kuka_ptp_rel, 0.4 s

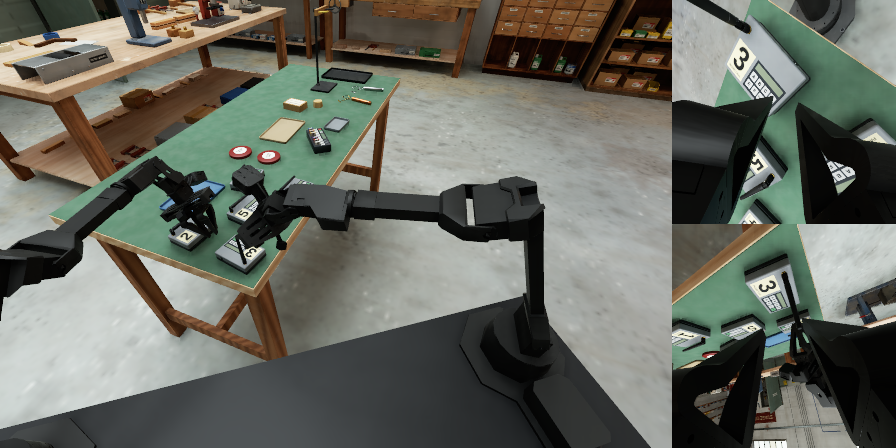R joints 61 23 74 -17 44 29, 387 32 157, 48 44 -76, -64 76 4, 36. L joints 25 45 48 29 92 6, 508 153 78, -27 -42 -87, 24 84 -48, 23. Camera -127 -21 651, 70 -18 -69, -25 -97 0

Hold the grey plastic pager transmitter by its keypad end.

R: PTP_REL {A1 -0.26, A2 -0.21, A3 3.00, A4 -1.37, A5 -6.10, A6 -1.44}
L: PTP_REL {A1 -0.79, A2 2.54, A3 -2.43, A4 2.26, A5 0.80, A6 -1.68}
